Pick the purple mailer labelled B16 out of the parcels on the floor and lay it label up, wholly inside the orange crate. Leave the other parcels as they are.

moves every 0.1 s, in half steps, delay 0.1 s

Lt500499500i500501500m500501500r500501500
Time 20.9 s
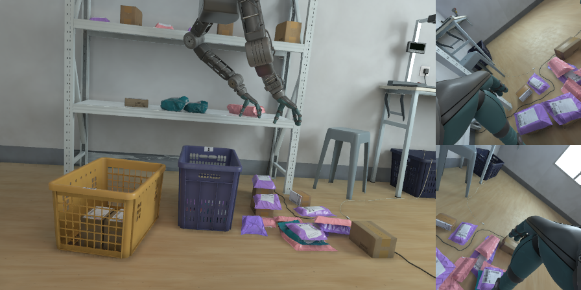C511 R592544668501600501599499513096t515488623i521606624m504606625r487607622e538471581 L553548749499600500401499487096t515512623i521394624m504394625r487393622e460444764

R499494490 L496504499499498504500t500489501i500512501m500512500r500512500
R501486475 L491508498496496514500i500510501
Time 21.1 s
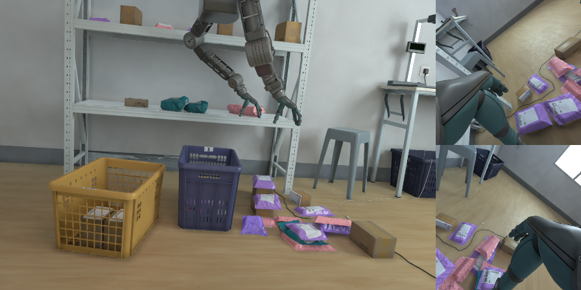C511 R592543668501600501599499513096t515488623i521606624m504606625r487607622e538470580 L553548749498600500401498486096t515509624i521398625m504397625r487396622e460444764

R502476456 L486514496494492521500t500492501m500510500r500510500
R504466443 L482520495493490525500t500498500m500499500
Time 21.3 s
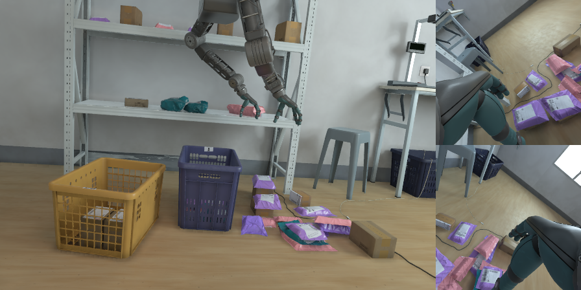C511 R592541663501600501599499513096t515488623i521606624m504606625r487607622e538470575 L551550749491600498402491484082t515502624i521405625m504405625r487405622e463443767

R504458430 L473526493491490528500t500493501i500504501m500501500
R504454422e499476419 L469528493490490530500t500499500i500501500
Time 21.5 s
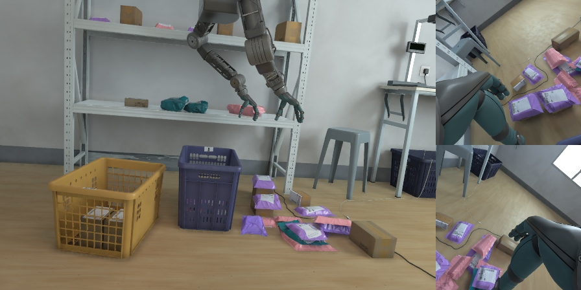C511 R592537656501600501599499513096t515488623i521606624m504606625r487607622e537468568 L548552748482598494404481480081t515500624i521405626m504404625r488406622e466443769

R500500500 L500500500500500500500t500493501i500504501m500504500
Lt500489500i500506500m500505500
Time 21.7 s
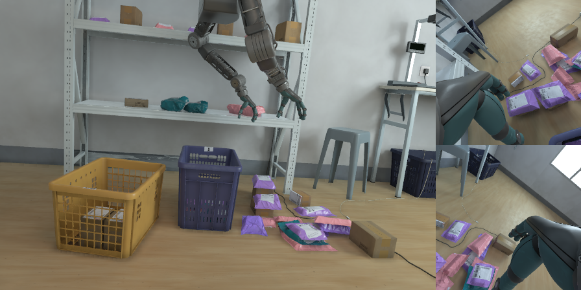C511 R593535652501600501599499513096t515488623i521606624m504606625r487607622e537467565 L548553747482598494404481480077t515498625i521407626m504406625r488406622e466443769

Lt500484500i500509500m500506500
Lt500487500i500508500
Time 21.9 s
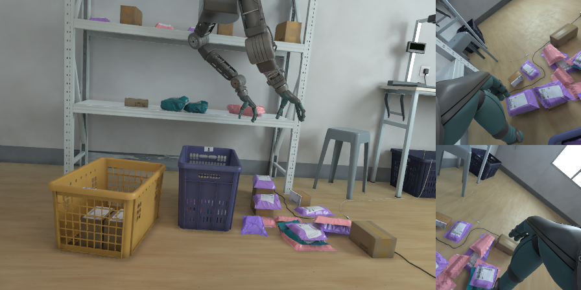C511 R593536656501600501599499513096t515488623i521606624m504606625r487607622e537468568 L548552748482598494404481480063t515489625i521413626m504410625r487406622e466443769

hold
Lt500512499i500496499m500499500r500506500
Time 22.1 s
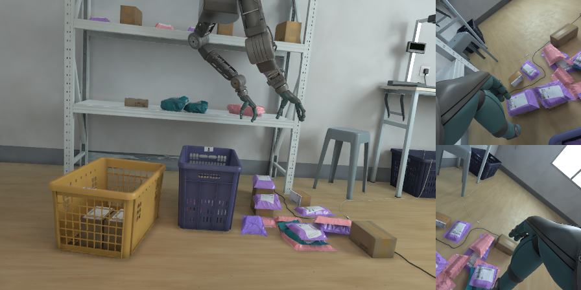C511 R592537656501600501599499513096t515488623i521606624m504606625r487607622e537468568 L548552748482598494404481480053t515483625i521417626m504412625r487406622e466443769

Lt500517499i500490499m500495500r500501500
Lr500499500
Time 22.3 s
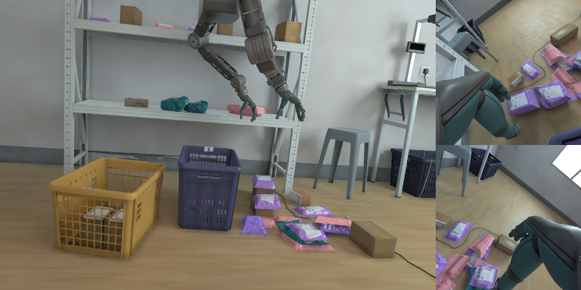C511 R592537656501600501599499513096t515488623i521606624m504606625r487607622e537468568 L548552748482598494404481480066t515492625i521412625m504410625r488409622e466443769

hold
hold
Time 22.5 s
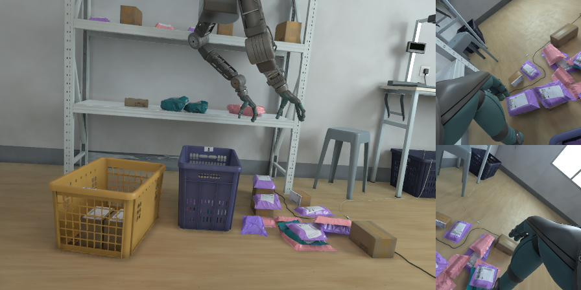C511 R592537656501600501599499513096t515488623i521606624m504606625r487607622e537468568 L548552748482598494404481480077t515499624i521407625m504407625r487406622e466443769

hold
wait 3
L501500502e441550407
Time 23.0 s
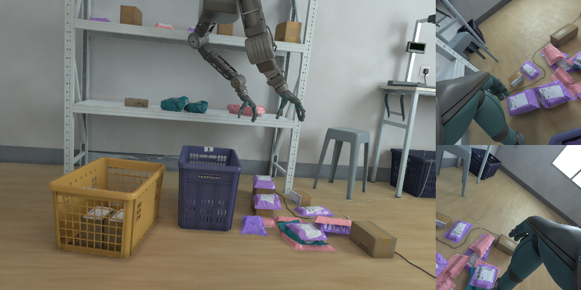C511 R592537656501600501599499513096t515488623i521606624m504606625r487607622e537468568 L548552748482598494404481480077t515499624i521407625m504407625r487406622e466443769

Le430564377
Le447552390
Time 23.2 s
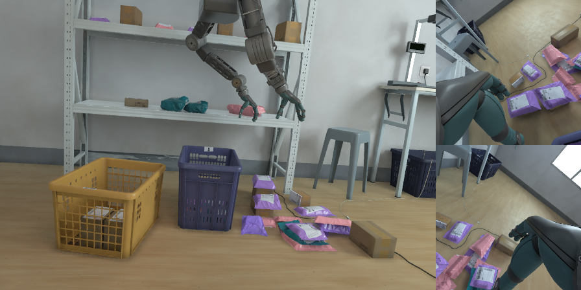C511 R593536657501600501599499513096t515488623i521606624m504606625r487607622e537468568 L548552748482598494404481480078t515499624i521407625m504407625r487406622e459450756

Le474534420
L502498506502500499500e484532423
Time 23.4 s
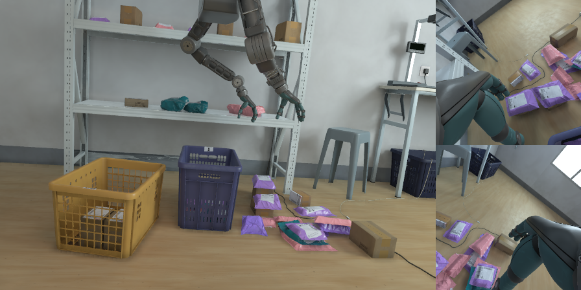C511 R592537656500600501599499513096t515488623i521606624m504606625r487607622e537468568 L548552748482598494404481481078t515499624i521407625m504407625r487406622e456453748

Le489530420
L499502498e495530418
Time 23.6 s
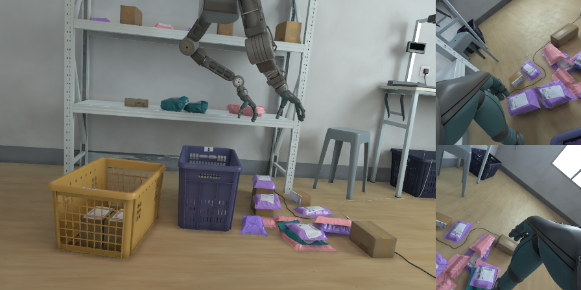C511 R593537657501600501599499513096t515488623i521606624m504606625r487607622e537468568 L548552749482598494404481481078t515499624i521407625m504407625r487406622e455456740

Le499522440
hold
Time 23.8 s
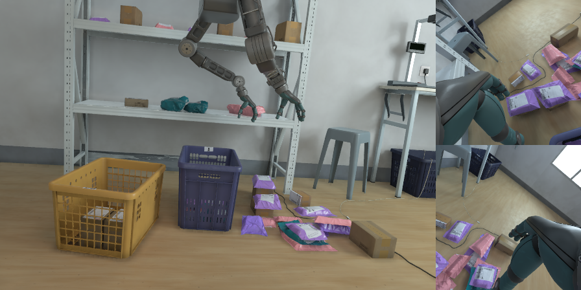C511 R592537656501600501599499513096t515488623i521606624m504606625r487607622e537468568 L548553748482598494404481481078t515499624i521407625m504407625r487406622e455459733

L501498504
hold
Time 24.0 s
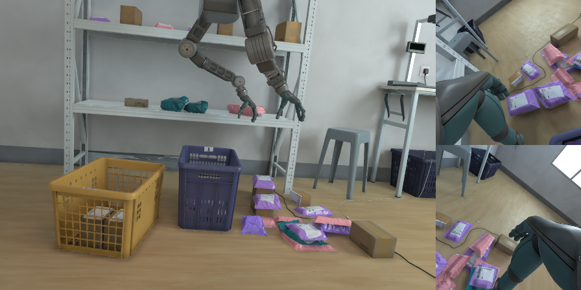C511 R592537656501600501599499513096t515488623i521606624m504606625r487607622e537468568 L548552748482598494404481481078t515499624i521407625m504407625r487406622e455459732

hold
hold
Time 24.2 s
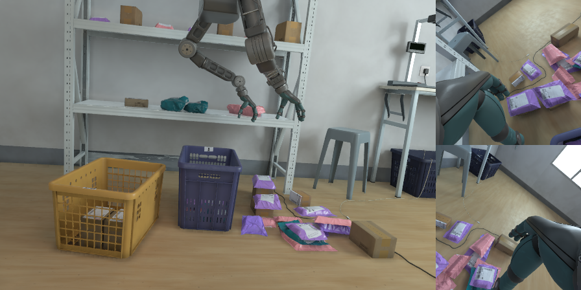C511 R592537656501600501599499513096t515488623i521606624m504606625r487607622e537468568 L548552748482598494404481481078t515499624i521407625m504407625r487406622e455459732

B504500494
B511500481
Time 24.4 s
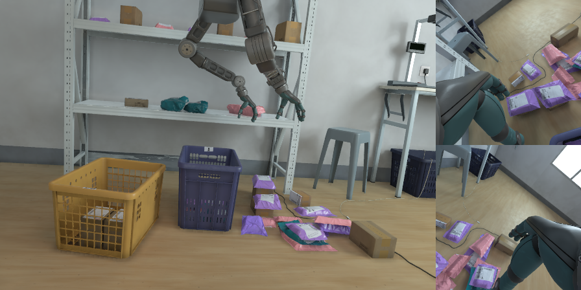C511 R592537656501600501599499513096t515488623i521606624m504606625r487607622e537468568 L548552748482598494404481481078t515499624i521407625m504407625r487406622e455459732

B521500465
B529501451
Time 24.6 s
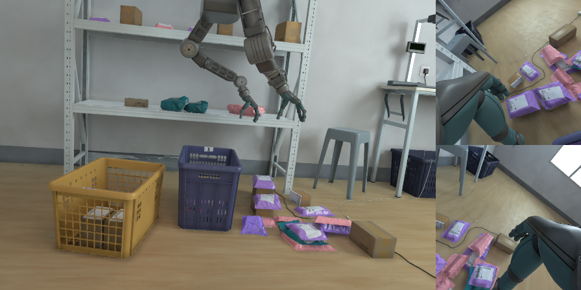C511 R596537652500600501600499508096t515488623i521606624m504606625r487607622e537468567 L556552746481598495403481485078t515499624i521407625m504407625r487406622e463459735

B536502441
B541503432
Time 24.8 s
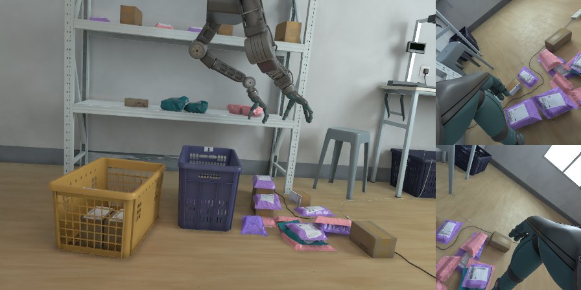C511 R604537645501600501600499500096t515488623i521606624m504606625r487607622e537468565 L572552742481598497402481494078t515499624i521407625m504407625r487406622e477459738

B545506426
B545509424
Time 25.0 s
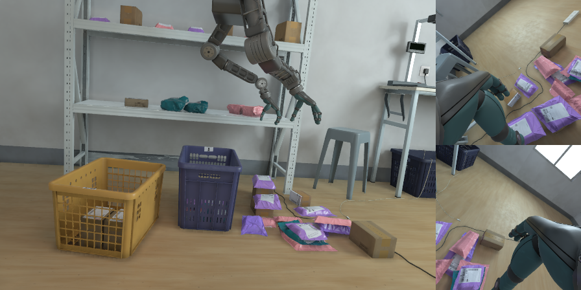C511 R612537636501600501599499489096t515488623i521606624m504606625r487607622e537468563 L590552735481598499402481504078t515499624i521407625m504407625r487406622e496459742

B544511426
B540512430
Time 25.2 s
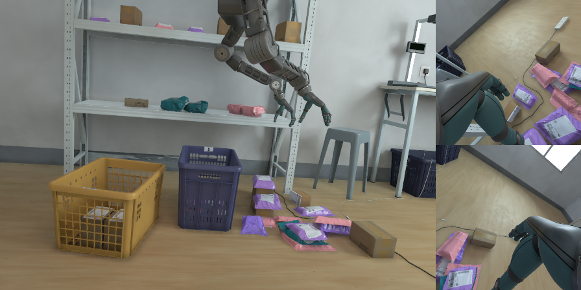C511 R620536627501600501598499478096t515488623i521606624m504606625r487607622e537468563 L609552729481598501403481515078t515499624i521407625m504407625r487406622e516459745

B535513438
B528512448
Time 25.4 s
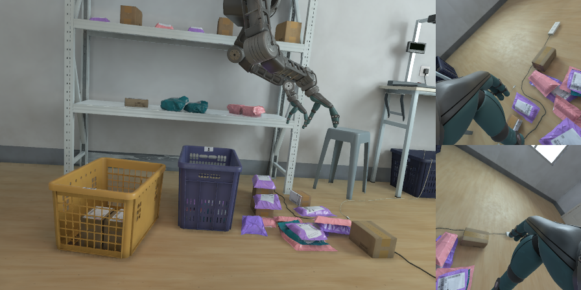C511 R625536619501600501595499469096t515488623i521606624m504606625r487607622e537468563 L624552721481598503405481524078t515499624i521407625m504407625r487406622e533459747

B521510461
B513506476
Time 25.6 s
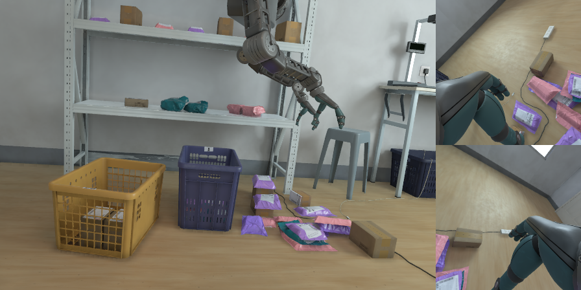C511 R628536614501600501593499463096t515488623i521606624m504606625r487607622e536468564 L634552716481598504406481530078t515499624i521407625m504407625r487406622e544459748

B505502491
hold
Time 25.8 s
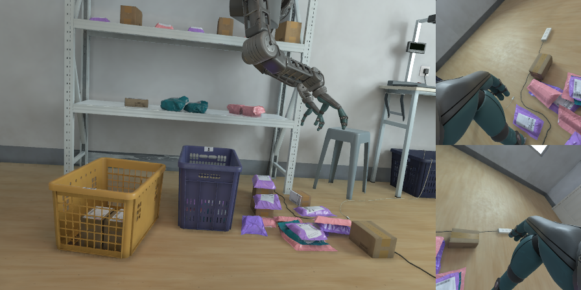C511 R629536613501600500592499461096t515488623i521606624m504606625r487607622e536468564 L637552714482598504407481532078t515499624i521407625m504407625r487406622e547459748

hold
hold
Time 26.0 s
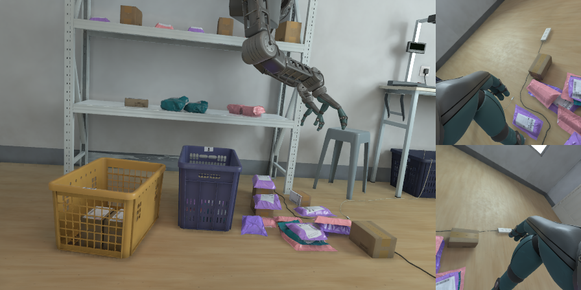C511 R627537613501600500592499462096t515488623i521606624m504606625r487607622e536468564 L635552715481598504407481531078t515499624i521407625m504407625r487406622e546459748

hold
hold
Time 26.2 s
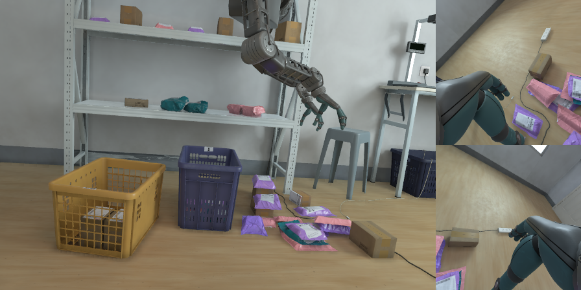C511 R628537613501600500592499462096t515488623i521606624m504606625r487607622e536468564 L635552715482598504407481531078t515499624i521407625m504407625r487406622e546459748

hold
hold
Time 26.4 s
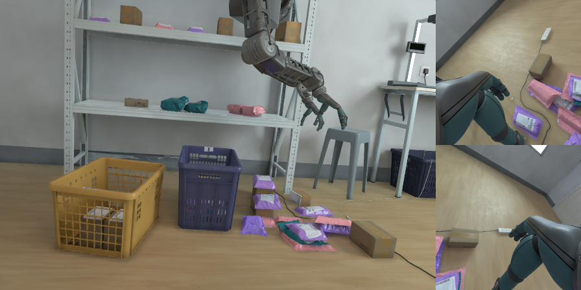C511 R628537613501600500592499462096t515488623i521606624m504606625r487607622e536468564 L635552715481598504407481531078t515499624i521407625m504407625r487406622e546459748

hold
hold
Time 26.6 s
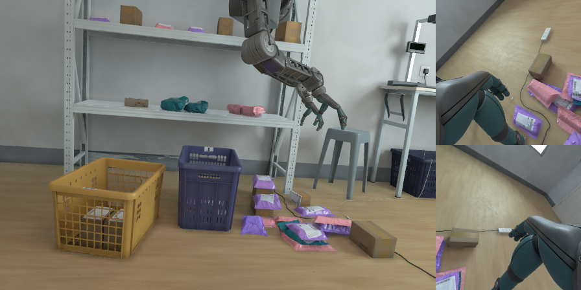C511 R628537613501600500592499462096t515488623i521606624m504606625r487607622e536468564 L635552715481598504407481531078t515499624i521407625m504407625r487406622e546459748

hold
R500506500 L500506500
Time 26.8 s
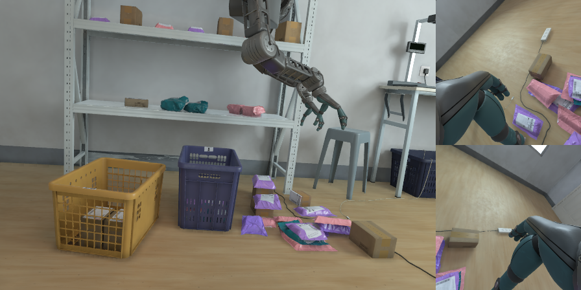C511 R628537613501600500592499462096t515488623i521606624m504606625r487607622e536468564 L635552715482598504407481531078t515499624i521407625m504407625r487406622e546459748

R500514500e500514500 L500514500e500514500
R500522500e500526500 L500522500e498524501
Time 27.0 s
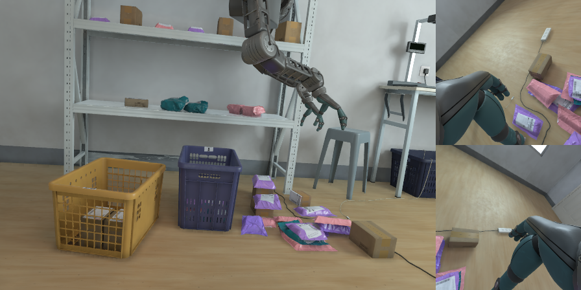C511 R628538613501600500592499462096t515488623i521606624m504606625r487607622e536469564 L635554715482598504407481531078t515499624i521407625m504407625r487406622e547460747

R500530500e499534498 L500530500e498534501
R498538501e500538500 L498538501e500538500
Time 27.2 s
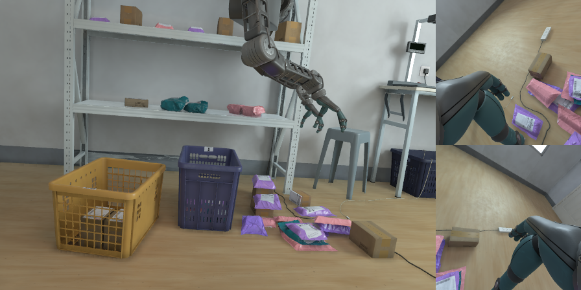C511 R628541613501600500592499462096t515488623i521606624m504606625r487607622e536473564 L635557715482598504407481531078t515499624i521407625m504407625r487406622e546464748

R500548500e501542502 L500548500e502544499
R500554500e501544504 L500554500e504546499
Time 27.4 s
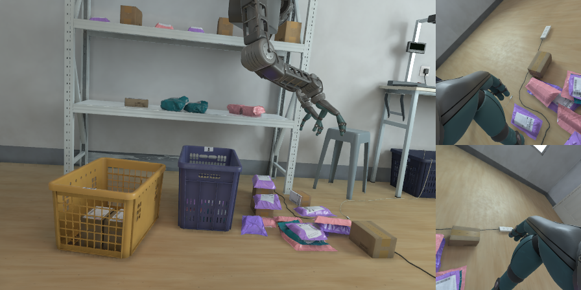C511 R628546613501600500592499462096t515488623i521606624m504606625r487607622e536477564 L635562715481598504407481531078t515499624i521407625m504407625r487406622e547468747

R500550500e501544502 L500550500e504546499
R500544500e500544500 L500544500e500544500
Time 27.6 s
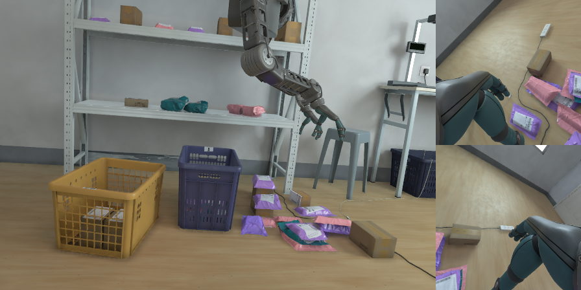C511 R628552613501600500592499462096t515488623i521606624m504606625r487607622e536482565 L635567715481598504407481531078t515499624i521407625m504407625r487406622e547473747

R500542500e500544500 L500540500e500544500
R500542500e500544500 L500542500e500544500
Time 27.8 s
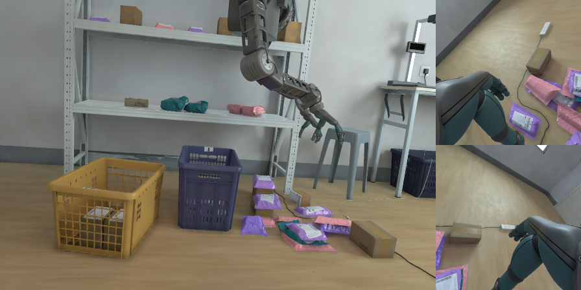C511 R628556613501600500592499462096t515488623i521606624m504606625r487607622e536486565 L635572715481598504407481531078t515499624i521407625m504407625r487406622e547477747

R500544500e500544500 L500544500e500544500
R500544500e500544500 L500546500e500544500
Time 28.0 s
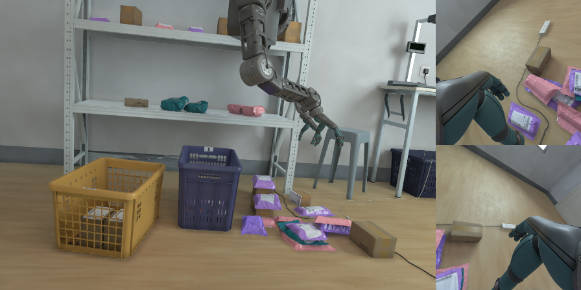C511 R628561613501600500592499462096t515488623i521606624m504606625r487607622e536491565 L635576715481598504407481531078t515499624i521407625m504407625r487406622e547482747

R500546500e501544502 L500546500e502544499
R500542500e500542500 L502542499e500544500
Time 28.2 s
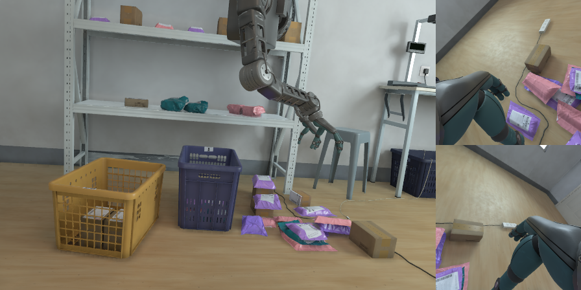C511 R628566613501600500592499462096t515488623i521606624m504606625r487607622e536496565 L635581715481598504407481531078t515499624i521407625m504407625r487406622e547487747

R500540500e500542500 L502540499e500542500
R500538500e500542500 L500538500e498542501
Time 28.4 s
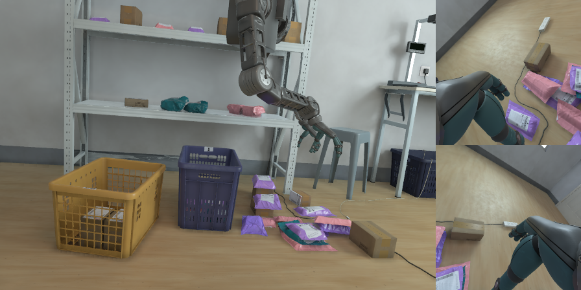C511 R628570613501600500592499462096t515488623i521606624m504606625r487607622e536500565 L635586715482598504407481531078t515499624i521407625m504407625r487406622e547491747

R500542500e500542500 L500542500e500542500
R500542500e500542500 L500542500e500542500
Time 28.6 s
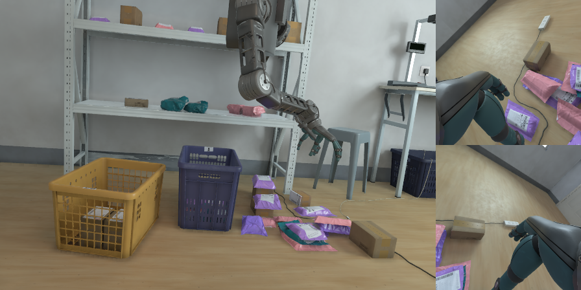C511 R628574613501600500592499462096t515488623i521606624m504606625r487607622e536504565 L635590715482598504407481531078t515499624i521407625m504407625r487406622e547496747

R500544500e500542500 L500544500e500542500
R500542500e500542500 L500542500e500542500
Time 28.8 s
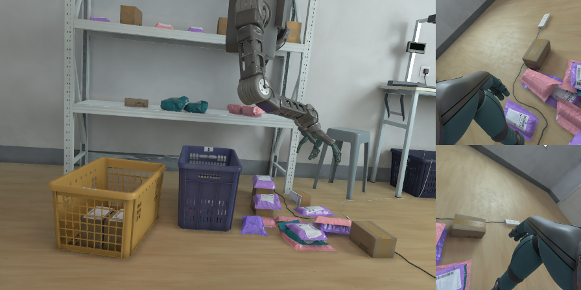C511 R628579613501600500592499462096t515488623i521606624m504606625r487607622e536509565 L635594715482598504407481531078t515499624i521407625m504407625r487406622e547500747

R500544500e500542500 L500542500e500542500
R500540500e500542500 L500540500e498542501
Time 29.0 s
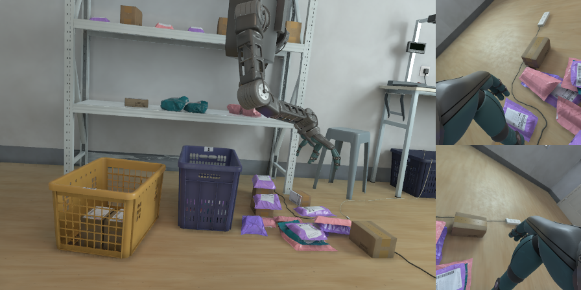C511 R628583613501600500592499462096t515488623i521606624m504606625r487607622e536513565 L635599715481598504407481531078t515499624i521407625m504407625r487406622e547504747

R500540500e500542500 L500540500e498542501
R500540500e500542500 L500540500e498542501
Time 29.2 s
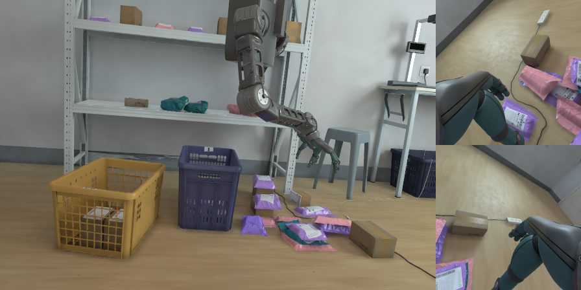C511 R628587613501600500592499462096t515488623i521606624m504606625r487607622e536518565 L635603715482598504407481531078t515499624i521407625m504407625r487406622e547509747

R500544500e500542500 L500544500e500542500
R500544500e500542500 L500544500e500542500
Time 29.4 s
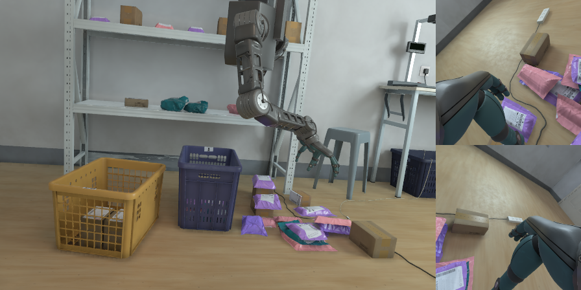C511 R628592613501600500592499462096t515488623i521606624m504606625r487607622e536522565 L635608715482598504407481531078t515499624i521407625m504407625r487406622e547513747

R500542500e500542500 L500542500e500542500
R500540500e500542500 L500540500e500542500
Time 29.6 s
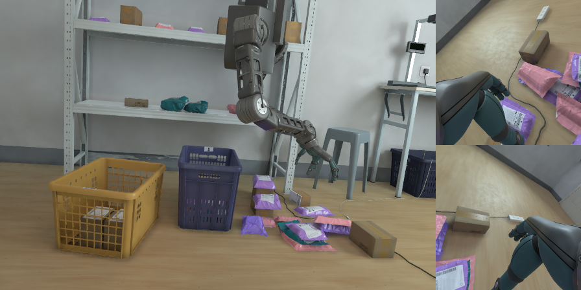C511 R628596613501600500592499462096t515488623i521606624m504606625r487607622e536527565 L635612715482598504407481531078t515499624i521407625m504407625r487406622e547518747

R500540500e500542500 L500540500e498542501
R500540500e500542500 L500540500e498542501
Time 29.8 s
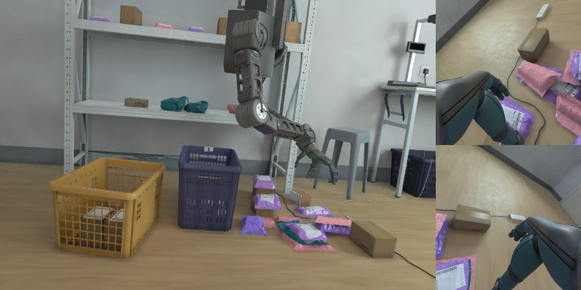C511 R628601613501600500592499462096t515488623i521606624m504606625r487607622e536531565 L635616715482598504407481531078t515499624i521407625m504407625r487406622e547522747

R500534500e499542498 L500534500e497540503
R500526500e501536496 L500526500e497534503
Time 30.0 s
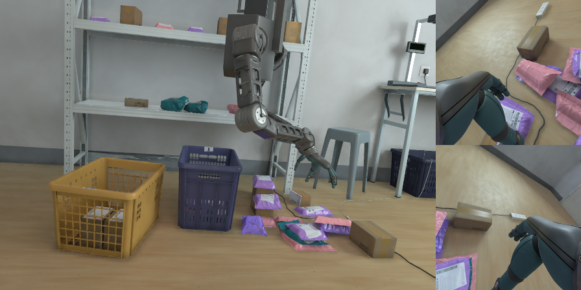C511 R628604613501600500592499462096t515488623i521606624m504606625r487607622e536535564 L635620715482598504407481531078t515499624i521407625m504407625r487406622e547526747

R500516500e501522498 L500516500e499522502
L500508500
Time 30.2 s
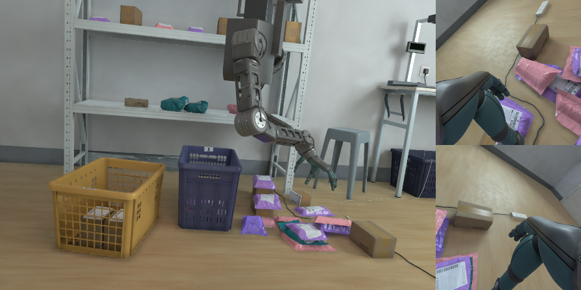C511 R628606613501600500592499462096t515488623i521606624m504606625r487607622e536538564 L635622715481598504407481531078t515499624i521407625m504407625r487406622e546529748

hold
R500502500
hold
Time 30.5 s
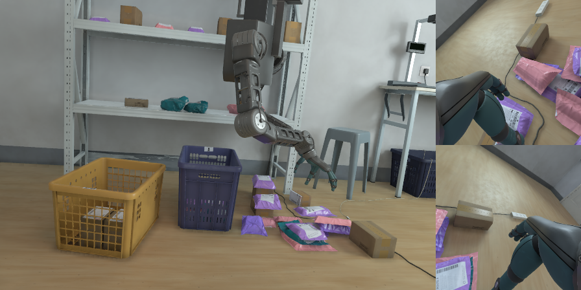C511 R628606613501600500592499462096t515488623i521606624m504606625r487607622e536538564 L635622715482598504407481531078t515499624i521407625m504407625r487406622e546529748

hold
R495492491 L492508502503496510500
R492480481 L485514504504494520500
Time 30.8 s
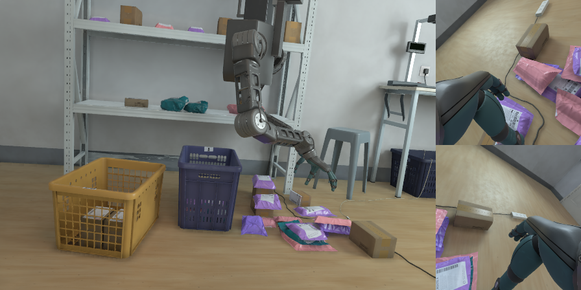C511 R628606613501600500592499462096t515488623i521606624m504606625r487607622e536538564 L635622715481598504407481531078t515499624i521407625m504407625r487406622e547529747

R491468469 L479522506505492526500
R489460464 L473526508507490529500
